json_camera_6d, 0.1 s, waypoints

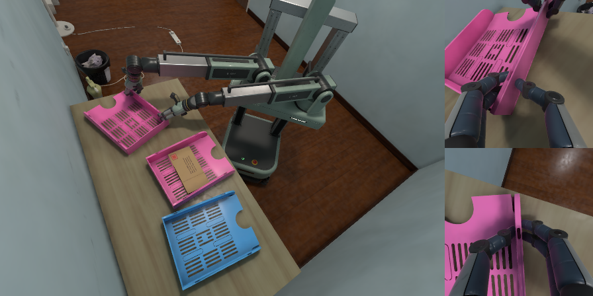R -486 -299 1090, -40 28 87, 62 -62 48, 3, tips 0 -10 145, 12 10 146, -12 10 146. L -314 -178 1052, -88 21 42, 23 -59 78, 4, tips 0 1 142, 12 -20 145, -12 -19 146. Camera 894, 15 -50 -85
{"right": {"position": [-0.486, -0.299, 1.090], "rotation": [-0.673, -0.735, -0.079, 0.619, -0.619, 0.483], "gripper": 0.003, "thumb": [0.000, -0.010, 0.145], "index": [0.012, 0.010, 0.146], "middle": [-0.012, 0.010, 0.146]}, "left": {"position": [-0.314, -0.178, 1.052], "rotation": [-0.410, -0.779, -0.474, 0.225, -0.590, 0.775], "gripper": 0.004, "thumb": [0.000, 0.001, 0.142], "index": [0.012, -0.020, 0.145], "middle": [-0.012, -0.019, 0.146]}}

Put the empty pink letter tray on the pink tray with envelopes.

{"right": {"position": [-0.439, -0.307, 1.103], "rotation": [-0.669, -0.739, -0.079, 0.620, -0.614, 0.488], "gripper": 0.000, "thumb": [0.000, 0.013, 0.131], "index": [0.012, -0.007, 0.138], "middle": [-0.012, -0.008, 0.137]}, "left": {"position": [-0.265, -0.188, 1.067], "rotation": [-0.403, -0.784, -0.472, 0.236, -0.587, 0.774], "gripper": 0.000, "thumb": [0.000, -0.015, 0.133], "index": [0.012, -0.004, 0.140], "middle": [-0.012, -0.001, 0.139]}}
